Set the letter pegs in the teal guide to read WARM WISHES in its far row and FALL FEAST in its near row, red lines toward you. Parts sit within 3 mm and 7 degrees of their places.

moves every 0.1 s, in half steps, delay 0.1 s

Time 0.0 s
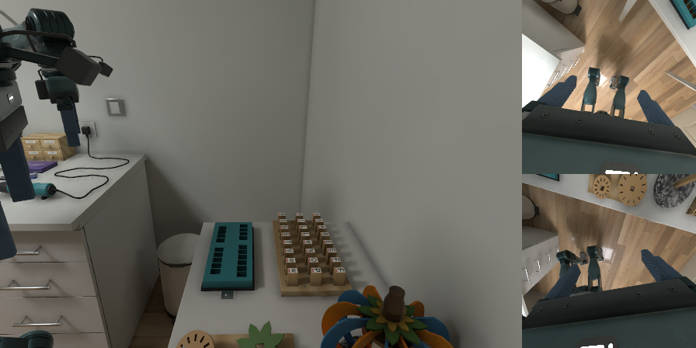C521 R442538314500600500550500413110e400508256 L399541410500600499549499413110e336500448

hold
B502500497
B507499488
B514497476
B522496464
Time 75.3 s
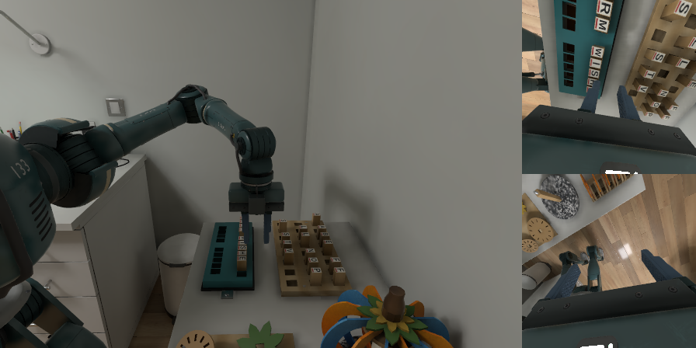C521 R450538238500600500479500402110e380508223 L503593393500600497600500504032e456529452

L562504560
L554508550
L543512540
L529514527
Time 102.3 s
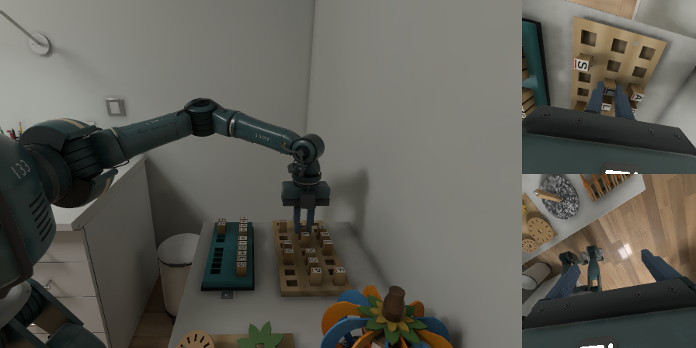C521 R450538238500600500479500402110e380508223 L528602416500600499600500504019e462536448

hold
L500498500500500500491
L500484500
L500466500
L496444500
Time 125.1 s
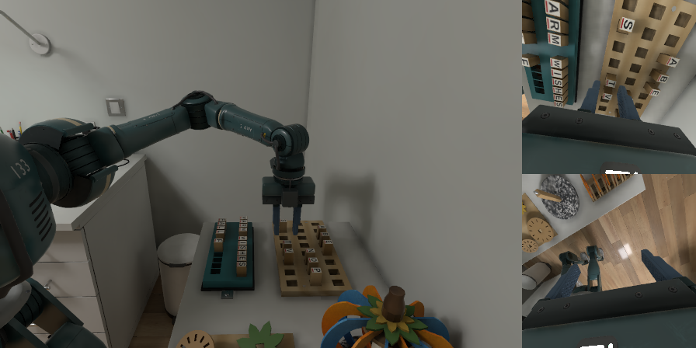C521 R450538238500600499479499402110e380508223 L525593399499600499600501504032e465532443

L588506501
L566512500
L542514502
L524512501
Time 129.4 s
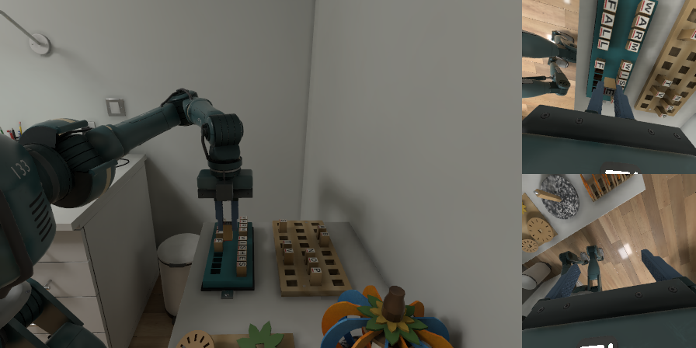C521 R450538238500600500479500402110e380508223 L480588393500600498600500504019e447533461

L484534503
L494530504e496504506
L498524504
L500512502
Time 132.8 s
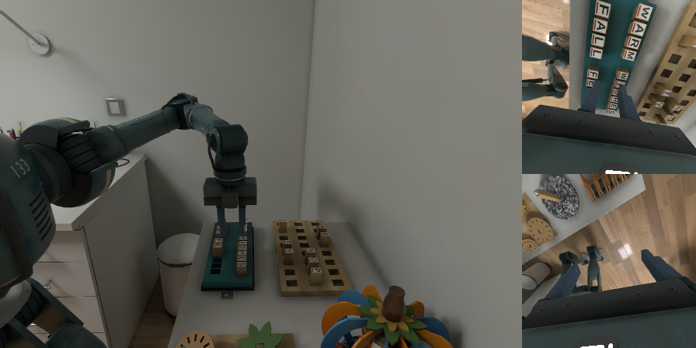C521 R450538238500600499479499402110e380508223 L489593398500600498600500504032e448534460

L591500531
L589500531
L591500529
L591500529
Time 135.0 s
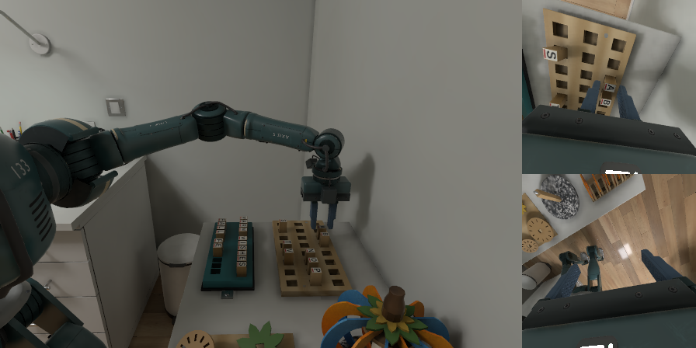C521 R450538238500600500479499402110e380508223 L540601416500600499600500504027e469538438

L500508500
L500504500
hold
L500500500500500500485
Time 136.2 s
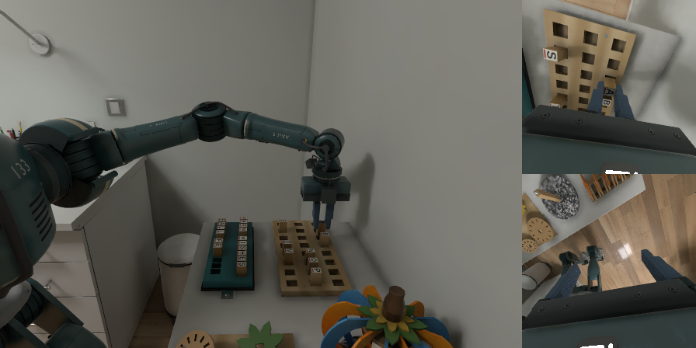C521 R450538238500600500479500402110e380508223 L540595416500600499600500504019e468535439

L453452480
L431474471
L417490465
L409498461e462490543
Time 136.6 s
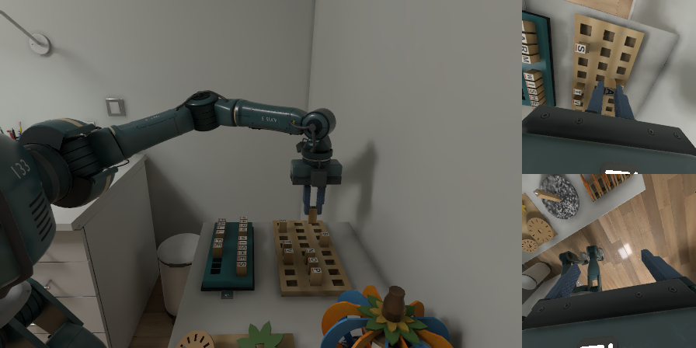C521 R450538238500600500479500402110e380508223 L526586410501600499600499504019e461531447

L407500459e465492537
L407500459e469498533
L409502461e473500527
L409500461
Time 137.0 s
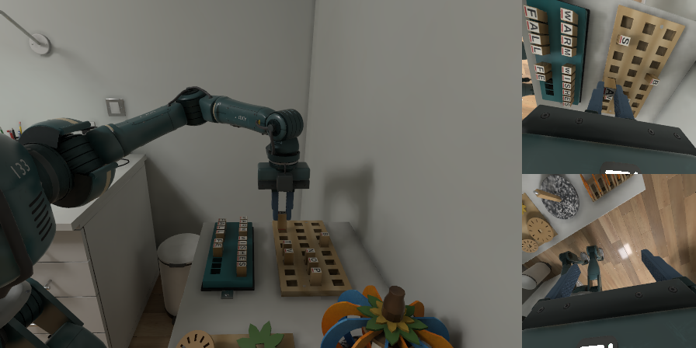C521 R450538238500600500479500402110e380508223 L508586402501600499600500504019e454530455

L407502459
L409502461
L415504463
L425510467498500502500
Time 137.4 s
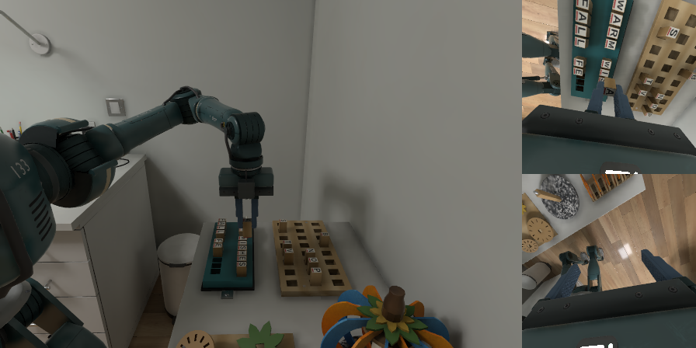C521 R450538238500600500479500402110e380508223 L489587393500600499600500504019e450530458

L441518474
L459526482e500500500
L478534493e500502502
L492534500
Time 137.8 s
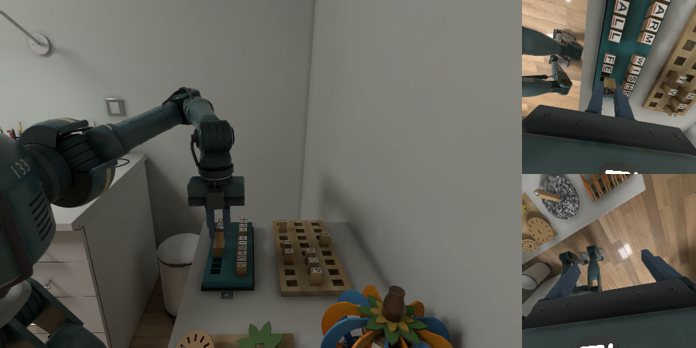C521 R450538238500600500479500402110e380508223 L478591388500600499600500504019e450531458

L498528504
L498518504
L500508502
hold
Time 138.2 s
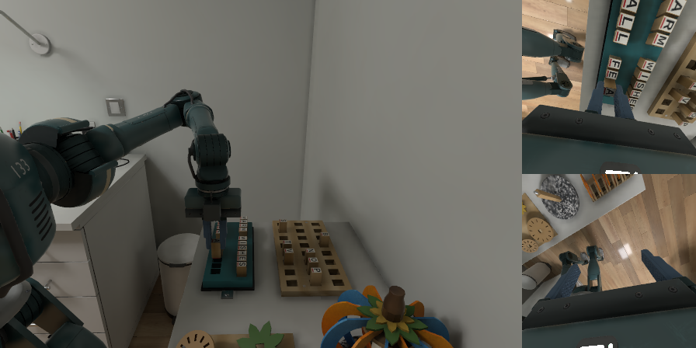C521 R450538238500600500479499402110e380508223 L477596389499600499600501504019e450532458

hold
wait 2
L500502500
L500506500
L500510500
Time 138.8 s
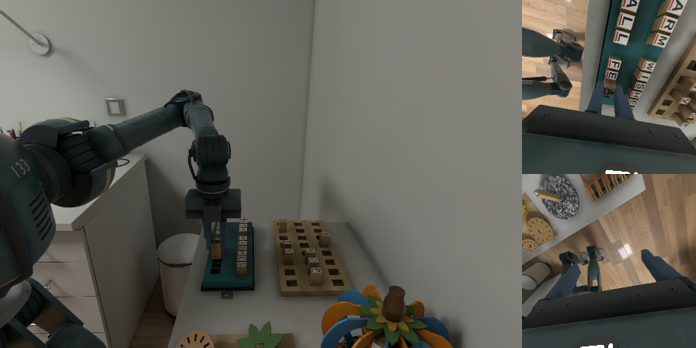C521 R450538238500600500479500402110e380508223 L477597389499600499600501504019e450533458

L500512500500500498500
L500512500
L500510500
L500510500
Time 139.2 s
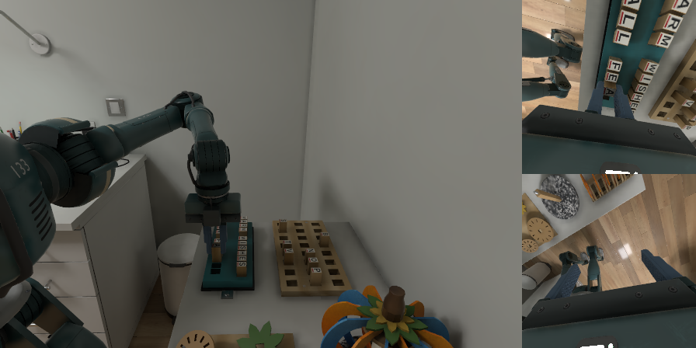C521 R450538238500600500479500402110e380508223 L477600389500600499600500504019e451533458

L500512498
L500512500
L500512500
L500508500
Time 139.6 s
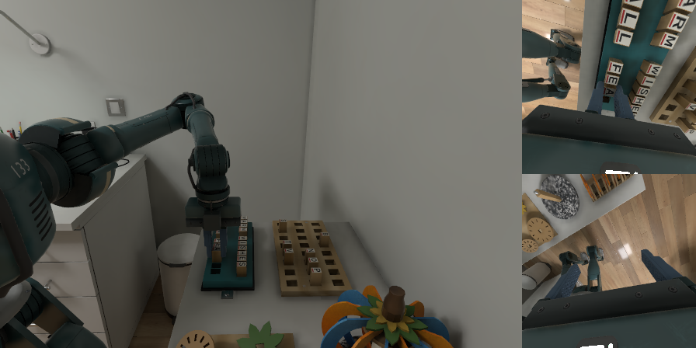C521 R450538238500600500479500402110e380508223 L477602389500600499600500504019e451534458

L500504498
hold
hold
L500500500
hold
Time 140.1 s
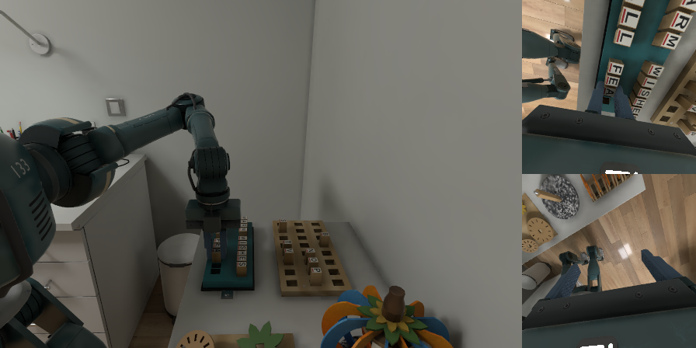C521 R450538238500600500479500402110e380508223 L477602389500600499600500504019e451534458

hold
hold
L500500500500500500510
hold
hold
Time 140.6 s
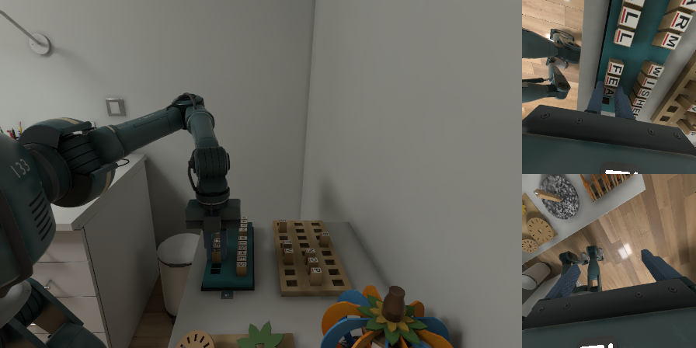C521 R450538238500600500479500402110e380508223 L477602389500600499600500504029e451534458

hold
L500496500500500500503
L500484500
L502470502
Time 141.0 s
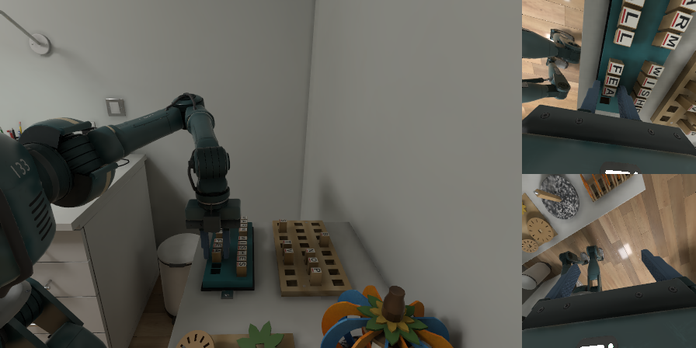C521 R450538238500600500479500402110e380508223 L477602389500600499600500504032e451534458

L508462506
L521462517
L541474536
L560488552
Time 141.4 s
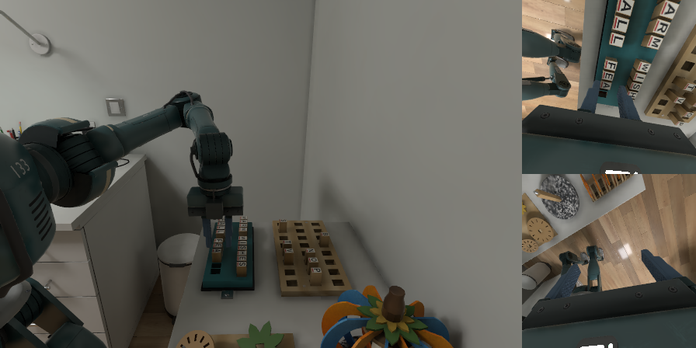C521 R450538238500600500479500402110e380508223 L482594393500600499600500504032e448534460

L574496565
L580500569
L581500571e498502502
L581502571e504496496
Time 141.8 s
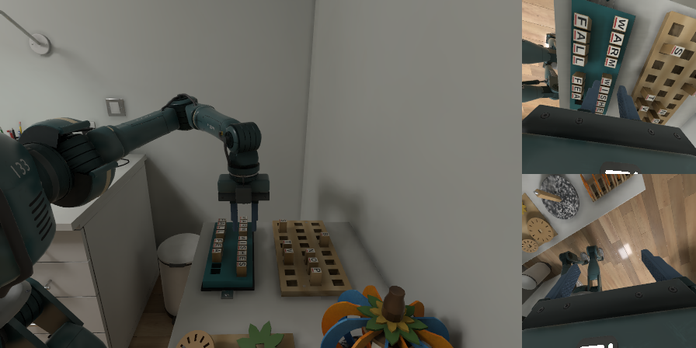C521 R450538238500600500479500402110e380508223 L496593406500600498600500504032e446536462

L578504567
L568508559
L552510544
L535512529
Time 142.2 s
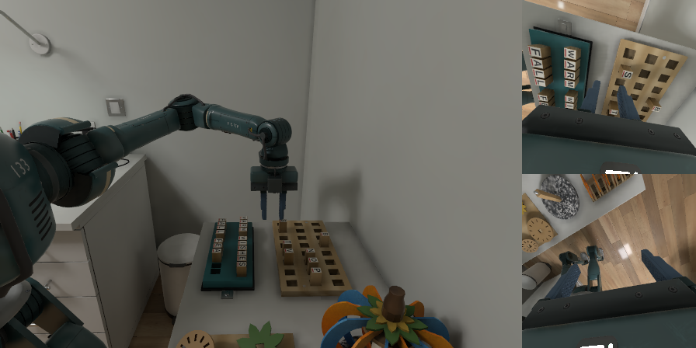C521 R450538238500600500479500402110e380508223 L513595421500600498600500504032e449536460

L519512517500500500500
L510510506
hold
L500502500
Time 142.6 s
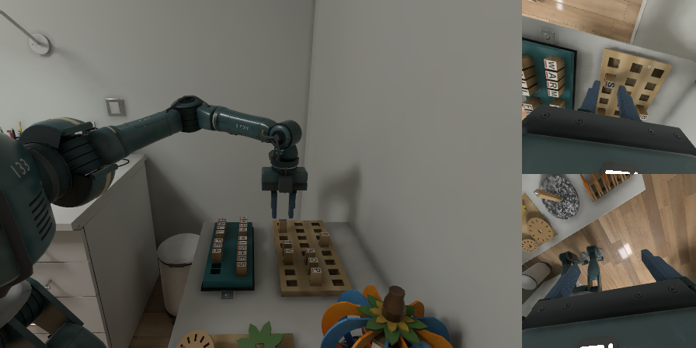C521 R450538238500600500479500402110e380508223 L515597423500600498600500504032e450537460

hold
hold
hold
L500508500
L500518500
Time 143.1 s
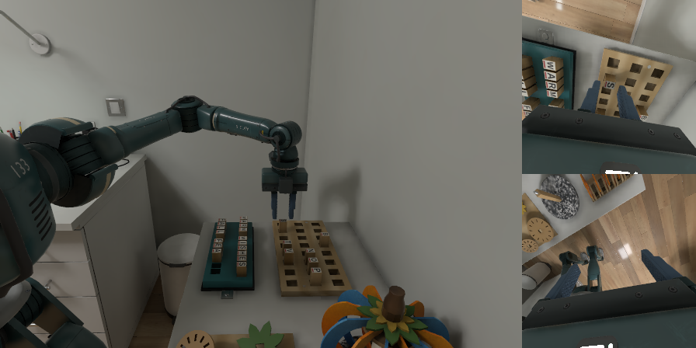C521 R450538238500600500479500402110e380508223 L515597423500600498600500504032e450537460

L500526500
L500526500502500500495
L500518500
L500508500
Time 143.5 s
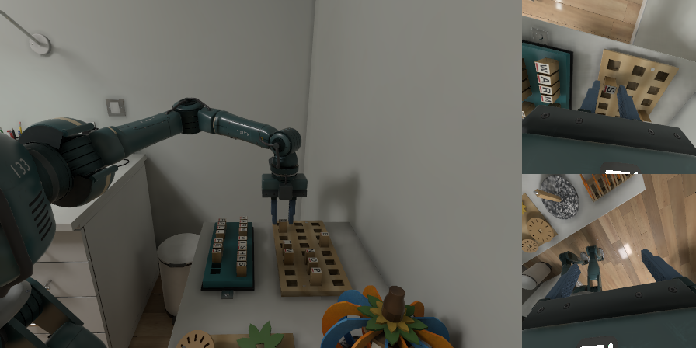C521 R450538238500600500479500402110e380508223 L515602423500600499600500504027e451538460

hold
hold
L500500500500500500485
hold
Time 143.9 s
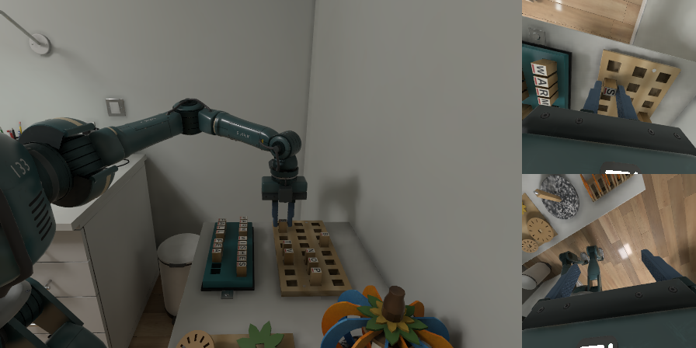C521 R450538238500600500479500402110e380508223 L515602423500600499600500504020e451538460

hold
hold
L500492500500500500491
L500478500
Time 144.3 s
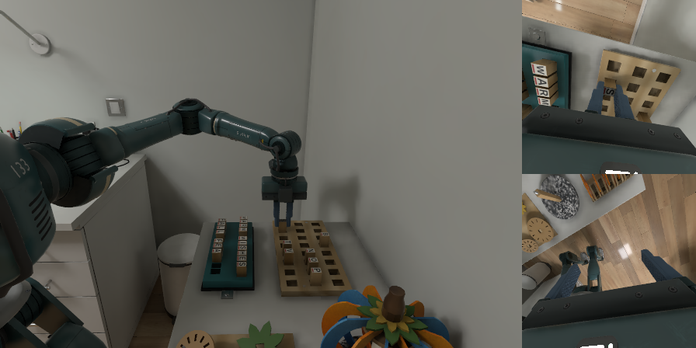C521 R450538238500600500479500402110e380508223 L515601423500600499600500504019e451538460

L498456500
L496434498
L485432483e492474500
L465452465
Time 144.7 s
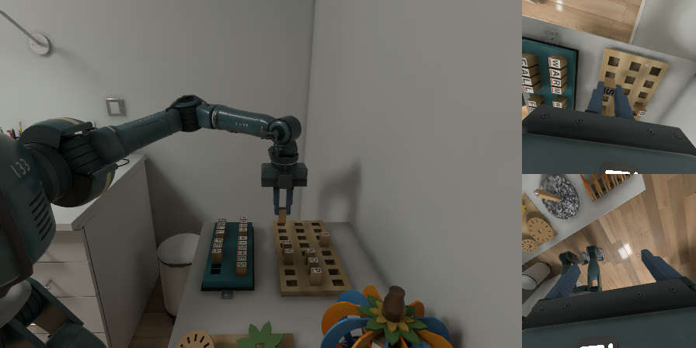C521 R450538238500600500479500402110e380508223 L513589421500600499600500504019e449535460

L450474448
L440492438
L436498434
L434500432
